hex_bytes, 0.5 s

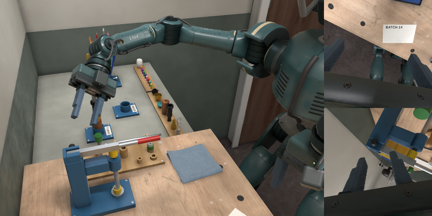R -182 418 562, -12 48 -87, 75 61 24, 40. L 252 410 309, 0 100 0, -55 0 83, 110. Base. Camera 1440, 1 57 82, 100 -1 0

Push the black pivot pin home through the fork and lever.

79483471B800800800A33800800800800800800000800800800
